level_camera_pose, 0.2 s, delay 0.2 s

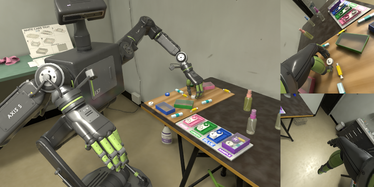R -120 371 430, 0 100 0, 85 0 -53, 96, tips 15 -12 123, 21 106 124, 4 106 125, -13 107 122, -28 104 102. L 261 590 1137, 0 100 0, -62 1 79, 36, tips 15 -21 125, 23 -72 126, 6 -72 125, -10 -41 66, -21 -39 59. Base. Camera 620, -4 44 90, 100 8 0
R470593357500600500585500447096t500500500i500500500m500500500r500500500l500500500 L565648534500600500438501579036t500500500i500500500m500500500r500500500l500500500 B500500500

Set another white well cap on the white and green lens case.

L565650534500600499438501579036
